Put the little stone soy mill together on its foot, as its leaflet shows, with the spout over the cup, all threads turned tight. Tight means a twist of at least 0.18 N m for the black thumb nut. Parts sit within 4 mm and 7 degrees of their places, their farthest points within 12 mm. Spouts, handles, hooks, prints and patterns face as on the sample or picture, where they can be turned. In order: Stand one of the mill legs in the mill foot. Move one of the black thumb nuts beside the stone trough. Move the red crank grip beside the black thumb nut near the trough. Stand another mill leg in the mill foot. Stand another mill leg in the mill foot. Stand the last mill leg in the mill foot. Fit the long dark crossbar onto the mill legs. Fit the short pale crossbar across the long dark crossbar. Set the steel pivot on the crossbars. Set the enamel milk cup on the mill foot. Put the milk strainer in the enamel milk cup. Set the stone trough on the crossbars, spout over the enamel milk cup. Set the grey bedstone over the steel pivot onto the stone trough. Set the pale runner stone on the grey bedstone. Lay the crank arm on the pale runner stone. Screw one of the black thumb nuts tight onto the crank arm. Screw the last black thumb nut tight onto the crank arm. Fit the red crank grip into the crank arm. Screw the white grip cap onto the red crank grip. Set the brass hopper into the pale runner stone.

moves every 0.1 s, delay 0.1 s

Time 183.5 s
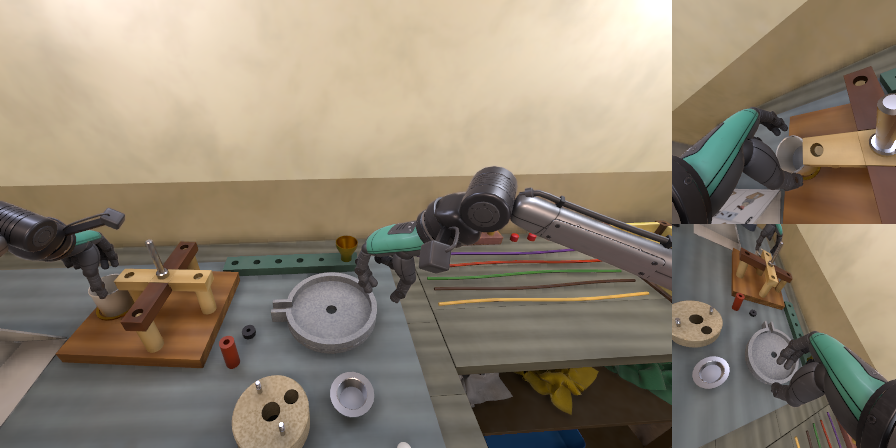C534 R522590336500600500420500559029t515525625i524568625m506568625r490540566l478540559e612554277 L389605359501600501541501409074t515499625i524410626m506409626r490458559l478459553e386566252 E496529

L536459486499503500500t500504500r500500503
L539461485499503500500r500500502l500500502
L540462486499503499500r500500502
L541464486499503499500
L544470484500504500500r500500502l500500502
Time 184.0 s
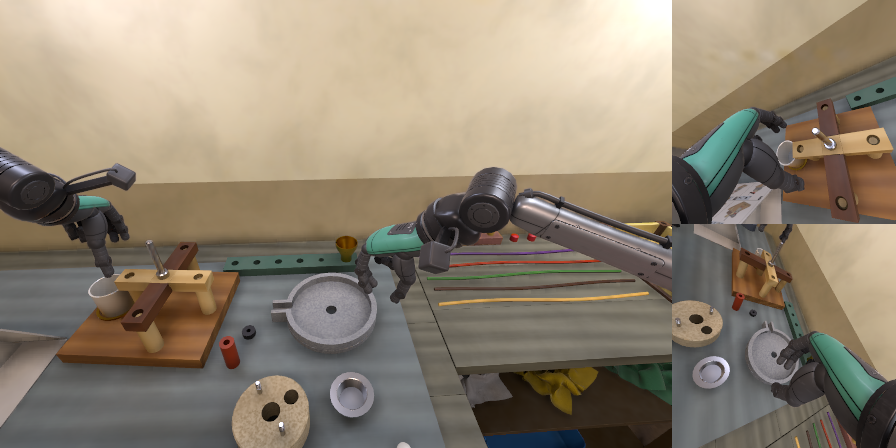C534 R522590337500600500420500559029t515525625i524568625m506568625r490540566l478540559e611554277 L407584353501600501536501407084t515503625i524404626m506404626r490459564l478460557e384561253 E496529

L548480482500504500500r500501501
L550496482499504500500
L550510482499504500500l501501501
L549522483499504499500
L547527483499504499500e510513506
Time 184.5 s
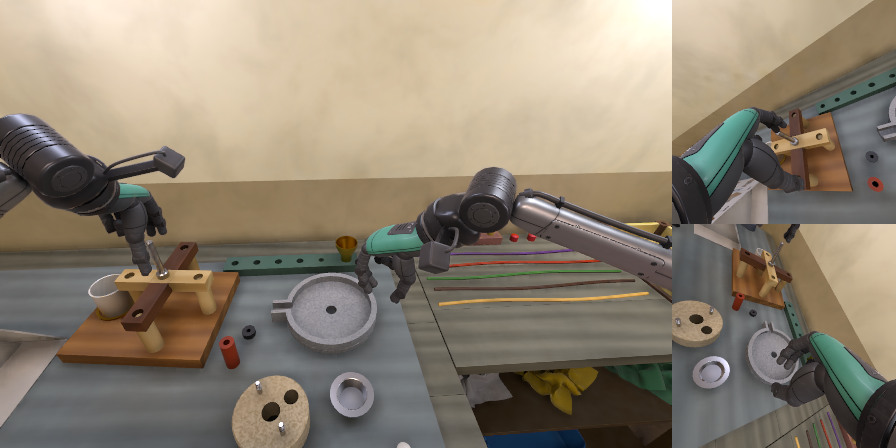C534 R522590337500600500420500559029t515525625i524568625m506568625r490540566l478540559e611554277 L431577344500600501530501404084t515503625i524404626m506403626r490460566l478461559e388563259 E496529

L546528483499504500500
L546527483500504500500
L546528483500504500500
L546529483500504500500
L546528483500504500500
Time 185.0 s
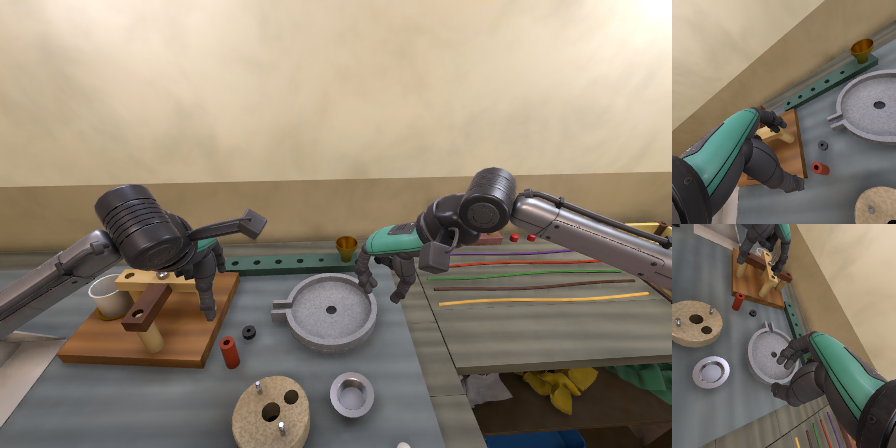C534 R522590337500600500420500559029t515525625i524568625m506568625r490540566l478540559e611554277 L453590336500600501523501403084t515503625i524404626m506403626r490460566l479461560e395571263 E496529

L546528483499504500500
L546528483499504500500e524516510
L546529483500504500500e525516509
L545528483500504499500e527517508
L545528483500504499500e529518506
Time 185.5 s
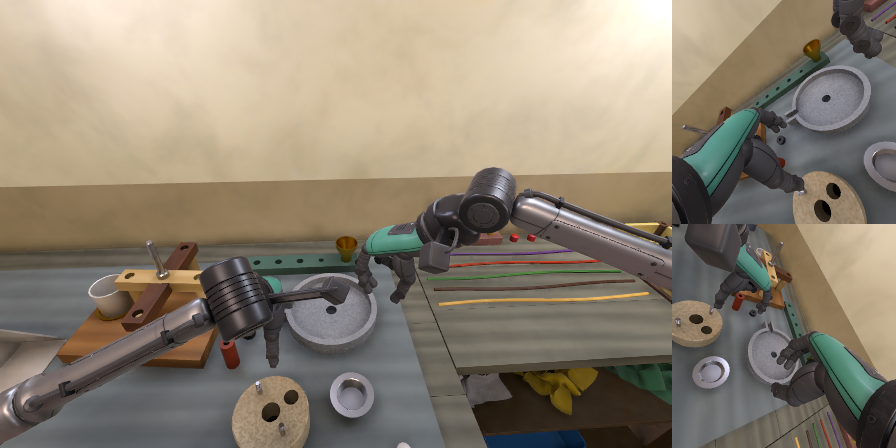C534 R522590337500600500420500559029t515525625i524568625m506568625r490540566l478540559e611554277 L477605327500600500516500401084t515503625i524404626m506403626r490460566l479461560e408581268 E496529

L545527483500504500500e531516505
L544527483500504500500e532514504
L540524485500503500500e529512503
L533520487500502500500e524510502
L523513491500502500500
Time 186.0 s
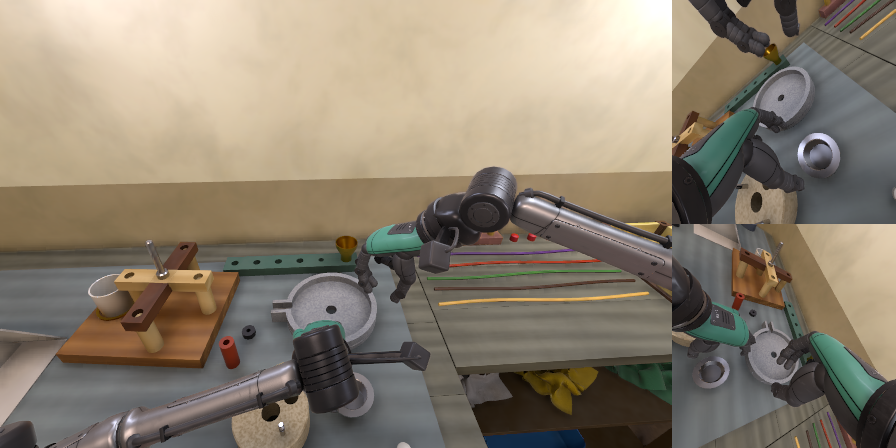C534 R522590337500600500420500559029t515525625i524568625m506568625r490540566l478540559e611554277 L503621317500600500509500400084t515503625i524404626m506403626r490460566l479461560e424589270 E496529

L514509494
L506504498
hold
hold
hold
hold
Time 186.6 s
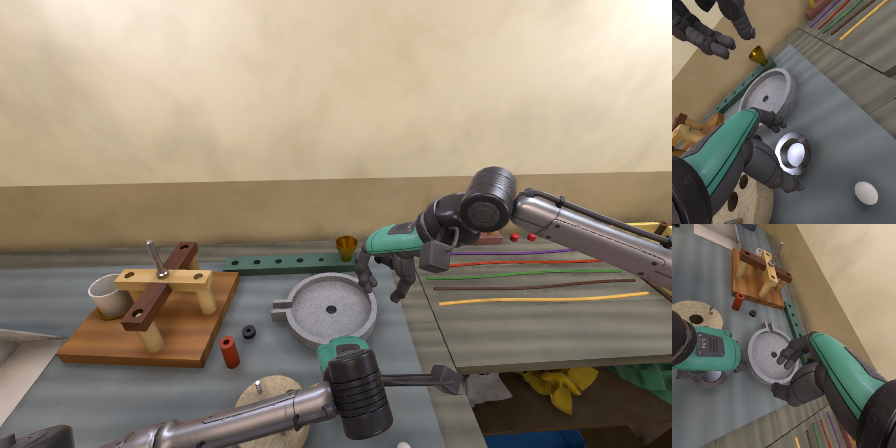C534 R522590336500600500420500559029t515525625i524568625m506568625r490540566l478540559e611554277 L510625315500600500508500400084t515503625i524404626m506403626r490460566l479461560e429590271 E496529

L499504500500501499500
L499508500t500498500i500501500m500502500
L499509500t500496500i500503500m500504500
L499508500t500496500
L499505500t500496500i500503500m500504500
L500502500t500496500i500503500m500504500
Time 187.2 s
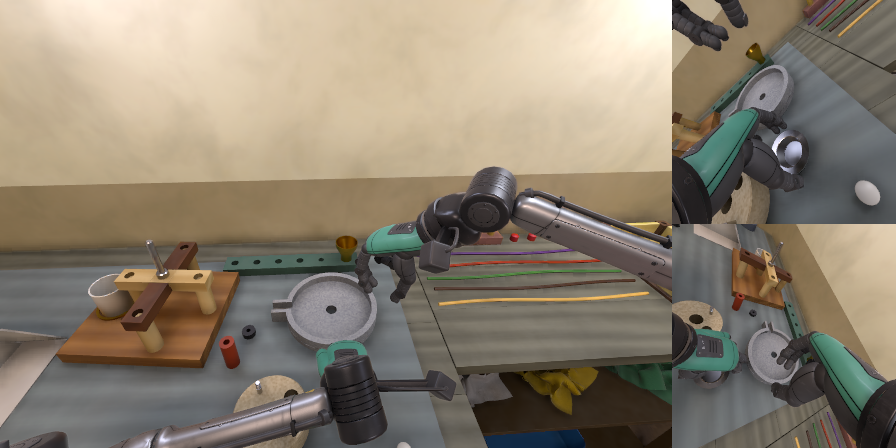C534 R522590336500600500420500559029t515525625i524568625m506568625r490540566l478540559e611554277 L510628315500600500507500400078t515499625i524406626m506407626r490460566l479461560e428591269 E496529

Lt500496500m500504500
Lt500496500i500503500m500505500
Lt500496500m500505500
Lt500501500i500503500m500500499
hold
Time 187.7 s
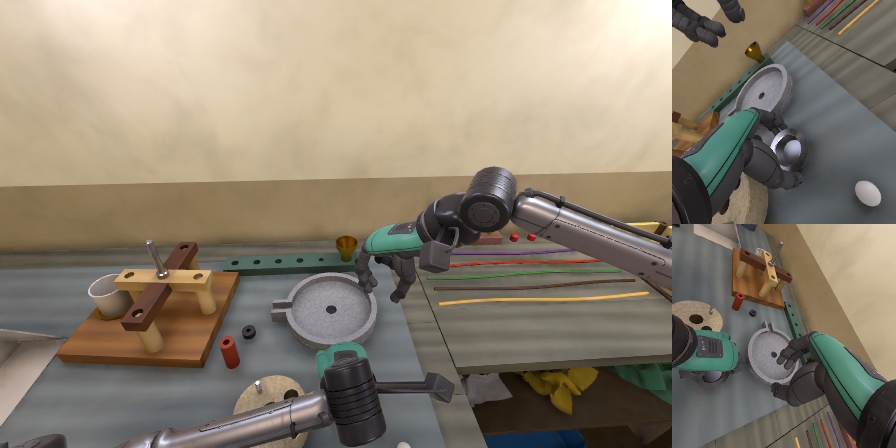C534 R522590336500600500420500559029t515525625i524568625m506568625r490540566l478540559e611554277 L509629315500600500507500400069t515495625i524410626m506412626r490460566l479461560e428591269 E496529

Li500503500
Lt500496500i500499500m500502500l500500499
Lt500493500m500503500r500500498l500500498
Lm500503500r500500497l500500497
Lt500495500i499502500m500503500r500500497
Lm500504500r500500497l501500497
